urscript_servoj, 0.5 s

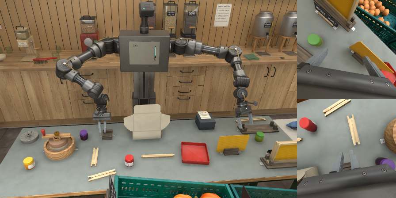R joints 81 43 -116 115 -49 -41 -32, 498 -275 987, 41 2 -91, 5 -100 0, 20. L joints 67 82 -96 88 -31 -15 -55, 491 669 1024, 49 18 -85, 53 -84 12, 110. Torso joints 937. Base. Camera 1640 -15 1910, -86 3 -51, 3 100 1
servoj([1.4092, 0.7517, -2.0324, 1.9985, -0.8588, -0.7091, -0.5501]) # right
rq_move(209) # right
servoj([1.1618, 1.4241, -1.6776, 1.5275, -0.5477, -0.2655, -0.9587]) # left
rq_move(0) # left
set_torso([0.937])
set_base([0.000, 0.000, 0.0000])

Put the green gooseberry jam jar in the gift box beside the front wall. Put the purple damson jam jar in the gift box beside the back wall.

servoj([1.4064, 0.7514, -2.0326, 1.9955, -0.8552, -0.7097, -0.5537]) # right
servoj([1.2469, 1.4805, -1.9037, 1.4461, -0.4913, -0.3175, -0.8676]) # left
set_torso([0.938])
